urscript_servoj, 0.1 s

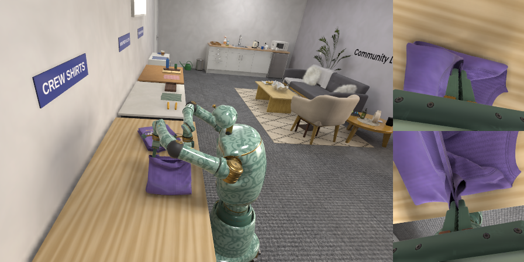R joints 128 20 -93 120 138 -94 118, 385 -17 936, -3 9 -100, 15 -98 -9, 3. L joints 124 5 -102 72 136 -110 110, 593 13 936, 12 13 -98, 16 -98 -11, 4. Torso joints 181. Base. Camera 286 1210 1781, 4 -89 -46, -99 -9 9
servoj([2.2256, 0.3476, -1.6286, 2.0929, 2.4143, -1.6429, 2.0524]) # right
rq_move(247) # right
servoj([2.1719, 0.0816, -1.7743, 1.2576, 2.3787, -1.9136, 1.9129]) # left
rq_move(247) # left
set_torso([0.181])
set_base([0.000, 0.000, 0.0000])

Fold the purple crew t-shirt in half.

servoj([2.2257, 0.3483, -1.6290, 2.0931, 2.4152, -1.6435, 2.0519]) # right
rq_move(254) # right
servoj([2.1716, 0.0805, -1.7742, 1.2560, 2.3787, -1.9137, 1.9123]) # left
rq_move(255) # left
set_base([0.000, 0.000, -0.0002])
